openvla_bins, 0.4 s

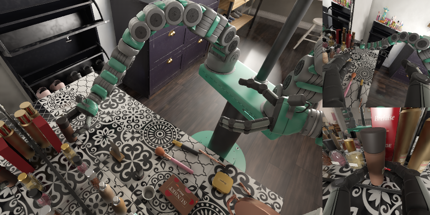R -364 95 713, -46 81 -37, -88 -36 29, 32, tips 0 -25 146, 12 24 147, -12 24 146. L 194 -15 465, -81 -30 49, 50 -80 34, 115, tips 0 67 146, 12 -66 147, -12 -66 147. Camera 676, 4 -68 -73

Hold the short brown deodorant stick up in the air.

136 106 119 128 125 124 35 128 128 128 128 128 128 128 128 128 61 112 130 104 146 123 180 128 122 128 128 139 128 128 139 128
